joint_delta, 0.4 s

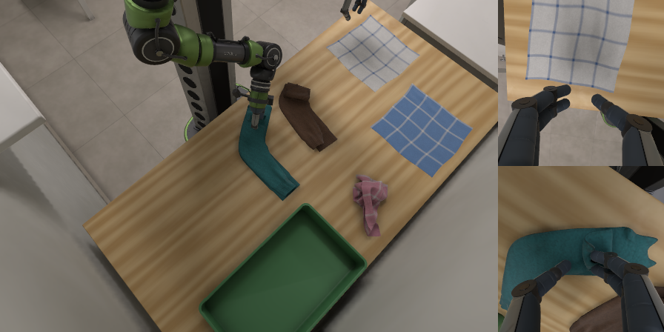R joints -53 -23 83 -38 -92 -46, 219 -180 814, 5 -14 -99, -31 94 -15, 28, tips 0 -23 145, 12 22 147, -12 22 147. L joints 39 -15 97 28 -106 32, 321 331 904, 21 2 -98, -28 -96 -8, 30, tips 0 24 145, 12 -23 146, -12 -23 146. Torso joints 843. Base. Camera 441 -624 1750, -16 29 -94, 86 51 1

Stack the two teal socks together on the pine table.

R473522462479456522501t500500500i500500500m500500500 L500500500500500500499t500500500i500500500m500500500 B500500500
